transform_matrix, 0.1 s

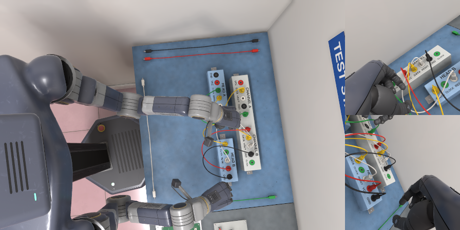R 484 -234 984, 29 -23 -93, 90 38 18, 12, tips 15 28 124, 15 66 126, 6 43 74, -10 40 66, -22 40 59. L 559 -9 983, -2 -17 -99, -97 23 -2, 12, tips 15 -27 124, 15 -66 125, 6 -43 75, -10 -40 66, -21 -39 60. Base. Camera 349 -27 2012, 2 11 -99, 97 -23 0
right matrix: -0.316 0.905 0.285 0.484 0.893 0.385 -0.232 -0.234 -0.320 0.182 -0.930 0.984; gripper: 0.012; thumb: 0.015 0.028 0.124; index: 0.015 0.066 0.126; middle: 0.006 0.043 0.074; ring: -0.010 0.040 0.066; little: -0.022 0.040 0.059
left matrix: -0.230 -0.973 -0.023 0.559 -0.959 0.231 -0.165 -0.009 0.166 -0.016 -0.986 0.983; gripper: 0.012; thumb: 0.015 -0.027 0.124; index: 0.015 -0.066 0.125; middle: 0.006 -0.043 0.075; ring: -0.010 -0.040 0.066; little: -0.021 -0.039 0.060
base: 0.000 0.000 0.000

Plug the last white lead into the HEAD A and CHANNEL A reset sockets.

right matrix: -0.255 0.930 0.264 0.450 0.885 0.335 -0.324 -0.229 -0.390 0.151 -0.908 0.977; thumb: 0.016 0.028 0.125; index: 0.015 0.066 0.125; middle: 0.006 0.044 0.074
left matrix: -0.221 -0.975 0.001 0.521 -0.975 0.221 -0.027 0.031 0.027 -0.007 -1.000 0.985; index: 0.015 -0.065 0.125; middle: 0.006 -0.044 0.075
